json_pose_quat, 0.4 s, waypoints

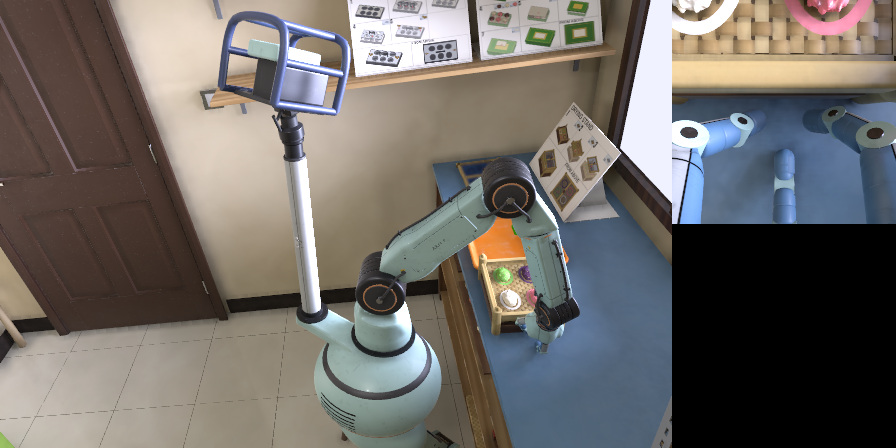R 287 -275 28, 37 29 -88, 19 -95 -23, 34, tips 0 -25 146, 22 13 146, -22 13 146. Base. Camera -710 -619 1181, 55 60 -58, 66 -74 -14
{"arm": {"position": [0.287, -0.275, 0.028], "rotation": [0.133, -0.968, -0.071, -0.202], "gripper": 0.034, "thumb": [0.000, -0.025, 0.146], "index": [0.022, 0.013, 0.146], "middle": [-0.022, 0.013, 0.146]}, "base": [0.000, 0.000, 0.000]}

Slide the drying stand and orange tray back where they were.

{"arm": {"position": [0.300, -0.264, 0.027], "gripper": 0.015, "thumb": [0.000, -0.020, 0.145], "index": [0.016, 0.009, 0.144], "middle": [-0.016, 0.009, 0.144]}}
